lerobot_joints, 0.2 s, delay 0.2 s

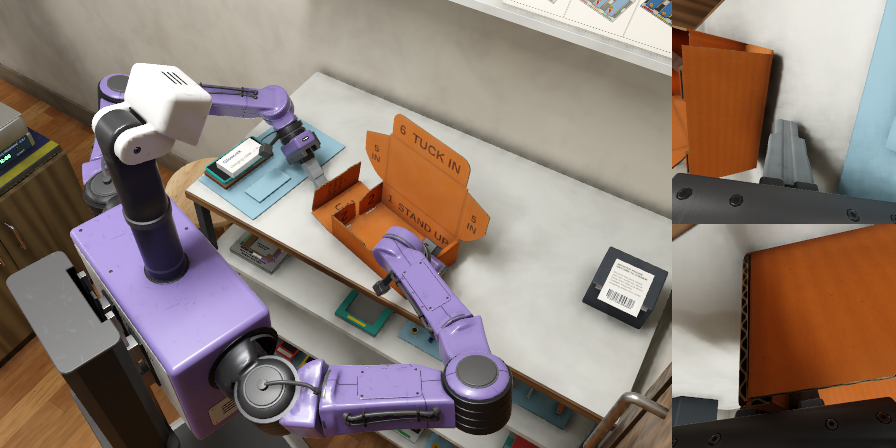R joints 105 47 66 121 -105 -76 105, 543 -140 31, 61 2 -79, -4 100 0, 13. L joints 93 67 73 97 -21 -66 28, 512 206 22, 3 -77 -64, -2 64 -77, 0. Torso joints 664. Base. Camera -122 -623 1131, 40 49 -77, 77 -63 0
{"right_j1.pos": 105.1, "right_j2.pos": 47.2, "right_j3.pos": 66.5, "right_j4.pos": 120.6, "right_j5.pos": -105.0, "right_j6.pos": -76.2, "right_j7.pos": 104.6, "right_grip.pos": 14, "left_j1.pos": 93.0, "left_j2.pos": 66.9, "left_j3.pos": 72.9, "left_j4.pos": 97.0, "left_j5.pos": -21.3, "left_j6.pos": -65.9, "left_j7.pos": 27.5, "left_grip.pos": 0, "t1.pos": 664.4, "forward.pos": 0.0, "left.pos": 0.0, "turn_left.pos": 0.0}

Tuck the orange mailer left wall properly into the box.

{"right_j1.pos": 103.9, "right_j2.pos": 51.7, "right_j3.pos": 67.1, "right_j4.pos": 121.8, "right_j5.pos": -108.2, "right_j6.pos": -69.2, "right_j7.pos": 103.0, "right_grip.pos": 8, "left_j1.pos": 93.0, "left_j2.pos": 66.6, "left_j3.pos": 72.9, "left_j4.pos": 97.2, "left_j5.pos": -21.6, "left_j6.pos": -65.3, "left_j7.pos": 27.7, "left_grip.pos": 0, "t1.pos": 664.3, "forward.pos": 0.0, "left.pos": 0.0, "turn_left.pos": 0.0}
